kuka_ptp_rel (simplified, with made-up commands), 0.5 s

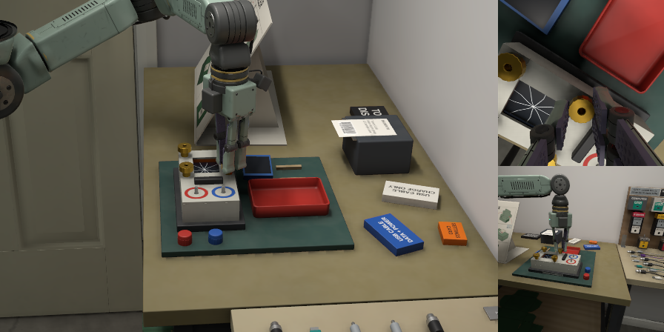R joints -4 112 81 99 67 95 -106, 544 -369 99, 0 0 -100, 15 -99 0, 22. Torso joints 542. Camera -84 -1502 767, 45 76 -47, 87 -50 2

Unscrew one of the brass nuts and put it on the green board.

PTP_REL {A1 -0.31, A2 1.49, A3 1.20, A4 -0.05, A5 -1.27, A6 -1.38, A7 -37.99}
GRIP(0.3)
